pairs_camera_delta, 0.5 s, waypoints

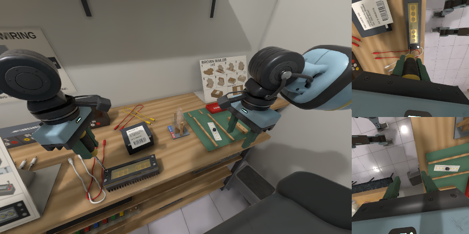R 196 61 370, 0 78 63, -35 -59 73, 55. L -241 90 328, 0 77 64, 8 64 -77, 29. Base. Head -21 39. Camera 472, 0 -78 -63

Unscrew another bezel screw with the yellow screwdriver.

R: position x=+0 y=+0 z=+0 | L: position x=+1 y=-11 z=-9 rotation rx=+0.0 ry=+17.3 rz=+14.3 grip=-29 | base forward=+0 left=+0 turn_left=+0.0
